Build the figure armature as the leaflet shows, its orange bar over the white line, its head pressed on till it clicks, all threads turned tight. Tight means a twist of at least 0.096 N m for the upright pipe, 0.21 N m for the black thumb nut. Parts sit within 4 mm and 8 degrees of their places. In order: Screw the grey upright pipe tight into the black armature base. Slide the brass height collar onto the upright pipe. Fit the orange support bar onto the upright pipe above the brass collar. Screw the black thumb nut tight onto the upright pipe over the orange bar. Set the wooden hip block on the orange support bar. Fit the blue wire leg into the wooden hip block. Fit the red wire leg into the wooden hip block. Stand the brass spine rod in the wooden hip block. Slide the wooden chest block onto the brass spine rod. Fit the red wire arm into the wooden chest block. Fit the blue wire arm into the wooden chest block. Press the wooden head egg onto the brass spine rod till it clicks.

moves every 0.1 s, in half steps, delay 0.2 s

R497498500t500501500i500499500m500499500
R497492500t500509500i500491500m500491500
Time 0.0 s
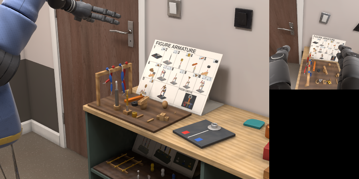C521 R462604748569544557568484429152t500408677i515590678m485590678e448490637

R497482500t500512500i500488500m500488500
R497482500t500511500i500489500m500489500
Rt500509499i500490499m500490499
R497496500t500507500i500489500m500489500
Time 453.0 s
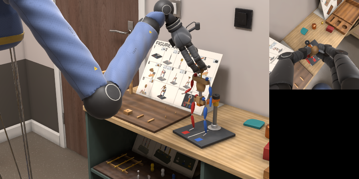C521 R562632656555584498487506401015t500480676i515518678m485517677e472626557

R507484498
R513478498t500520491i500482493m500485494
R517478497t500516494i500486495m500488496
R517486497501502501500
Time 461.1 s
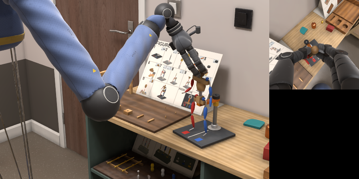C521 R562636655554584498488505401015t500480676i515518678m485517677e470628557

hold
hold
hold
R496500501
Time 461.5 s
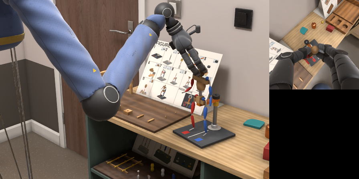C521 R562635655554584498488505401016t500479676i515518678m485517677e470628558

R496502501
R496504501
hold
hold
R499500501t500513495i500489496m500491496
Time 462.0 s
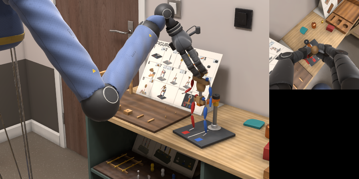C521 R562636655554584498488505401016t500479676i515518678m485517677e470628558

Rt500505499i500496499m500497499
Rt500499500i500501500m500501500
Rt500498500i500502500m500502500
Rt500497500i500503500m500503500
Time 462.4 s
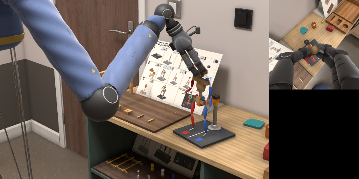C521 R562636655554584498488505401017t500479676i515519678m485517677e469628558

Rt500496500i500504500m500504500
Rt500488500i500513500m500513501
Rt500491500i500511500
Ri500508500m500509500
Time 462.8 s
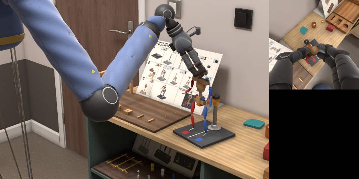C521 R562637656554584498488505401025t500474677i515523678m485521678e469628558

Ri500502500
hold
R496494501
hold
R494490500
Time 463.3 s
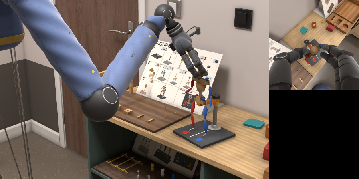C521 R562637656554584498488506401043t500466677i515532678m485532678e469628558

R492486500
R487474502
R482462502
R473450502
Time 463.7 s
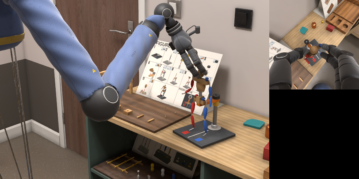C521 R561635656554584498488506401043t500466677i515532678m485532678e471627557

R463444504
R456446505
R456454505
R465468505
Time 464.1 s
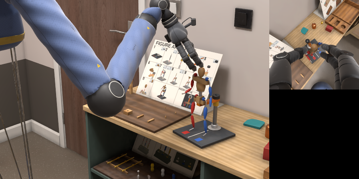C521 R557627656555584498488506401043t500466677i515532678m485532678e475622554

R477478503
R489490503
R493494502
hold
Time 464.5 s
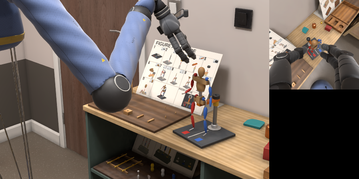C521 R550620657555584498488506401043t500466677i515532678m485532678e479618551

R496496501
hold
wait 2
R486510517491488495500t500505500i500495500m500496500
R478524534480476489500
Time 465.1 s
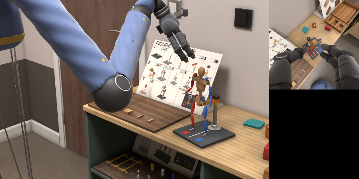C521 R550620657554584498488506401043t500466677i515532678m485532678e479618552

R473532543476472485500t500505500i500495500m500496500
R475530543476472485500t500504500i500496500m500496500
R473532543476470488500m500498500
R474532542474470489500t500509497i500493498m500494498
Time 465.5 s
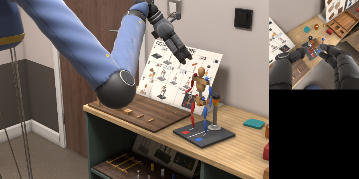C521 R546625663561579495503492400034t500472677i515527678m485528678e482614550

R478532540474472489500t500502500i500498500m500499500
R482532536473474493500t500506498i500495499m500495499
R488536533472476498500t500496501i500502501m500501501
R492540528470476502500t500497501
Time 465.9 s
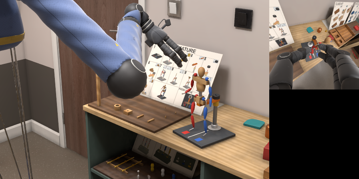C521 R542633672569572493522469407024t500477676i515522677m485524677e492605551

R496540524469478503500
R499542521468478505500
R502540518466478506500
R502540518468480508500
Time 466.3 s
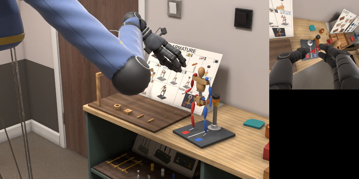C521 R542642677570570487537450422027t500474676i515524678m485524678e493607557

R502540518469480509500
R502540518468480511500
R500540520468480511500
R503538520468480511500
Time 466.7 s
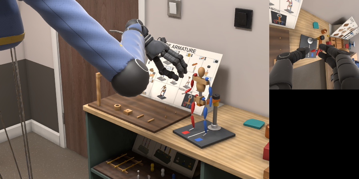C521 R543650681568571482549438439027t500474676i515524678m485525678e492610563

R506538514469480512500
R510536510469482515500
R517532502469486518500
R523528500469488520500
